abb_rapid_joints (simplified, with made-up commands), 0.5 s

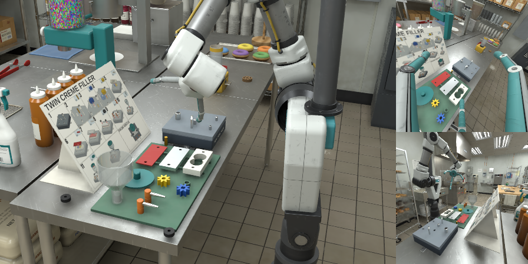R joints 162 1 -122 115 -61 107 67, 356 -135 321, 32 -83 -45, -95 -26 -20, 175, tips 0 -96 200, 83 48 200, -83 48 200. Torso joints 321. Base. Camera 99 1046 808, 16 -87 -46, -98 -20 2
MoveAbsJ [162.1,1.0,-122.0,115.3,-61.3,107.2,67.3], v10, fine, tool0;
g_MoveTo 174.9;
Set_thumb [0.0,-96.2,199.6];
Set_index [83.2,48.0,199.6];
Set_middle [-83.2,48.0,199.6];
Set_torso [320.8];
Set_base [0.0,0.0,0.0];

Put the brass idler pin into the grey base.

MoveAbsJ [162.3,2.5,-122.5,116.5,-61.8,106.8,67.4], v40, fine, tool0;
Set_base [-1.8,3.0,0.0];
